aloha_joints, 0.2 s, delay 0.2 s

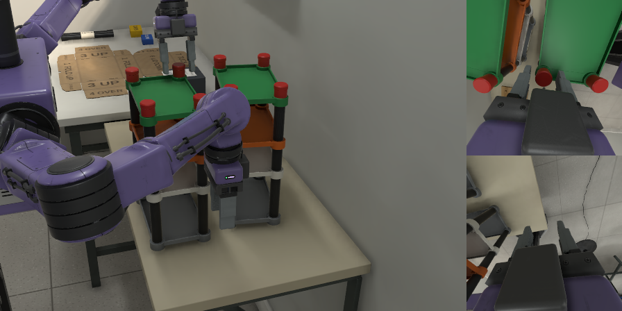R joints 145 73 41 126 71 104 -164, 401 -300 221, 0 0 -100, -5 -100 0, 52. L joints 129 47 77 109 -21 -102 0, 424 113 363, -1 -25 -97, -100 5 -1, 52. Torso joints 709. Base. Camera 137 -1114 821, 29 83 -49, 95 -32 1
[2.259, 0.829, 1.349, 1.907, -0.358, -1.788, -0.001, 0.56, 2.533, 1.282, 0.718, 2.194, 1.243, 1.820, -2.871, 0.55, 0.709, 0.000, 0.000, 0.000]

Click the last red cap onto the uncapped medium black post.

[2.362, 0.826, 1.336, 1.862, -0.227, -1.916, 0.042, 0.60, 2.531, 1.278, 0.719, 2.192, 1.246, 1.818, -2.869, 1.00, 0.709, 0.000, 0.000, 0.000]
